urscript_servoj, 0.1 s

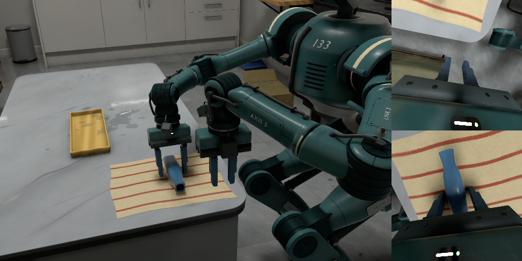R joints 68 17 -73 81 75 -84 -32, 496 3 23, -1 26 -97, 100 4 0, 56. L joints 76 51 -70 113 86 -102 -30, 419 212 113, 0 0 -100, -100 0 0, 28. Torso joints 71. Base. Camera 638 896 589, -20 -87 -44, -97 24 -2
servoj([1.1829, 0.2912, -1.2675, 1.4165, 1.3103, -1.4662, -0.5619]) # right
rq_move(125) # right
servoj([1.3247, 0.8856, -1.2196, 1.9720, 1.4924, -1.7765, -0.5208]) # left
rq_move(190) # left
set_torso([0.071])
set_base([0.000, 0.000, 0.0000])

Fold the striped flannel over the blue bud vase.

servoj([1.2311, 0.2730, -1.2729, 1.4232, 1.3164, -1.5370, -0.5266]) # right
servoj([1.3244, 0.8868, -1.2192, 1.9732, 1.4925, -1.7758, -0.5210]) # left
set_base([0.000, 0.000, -0.0002])
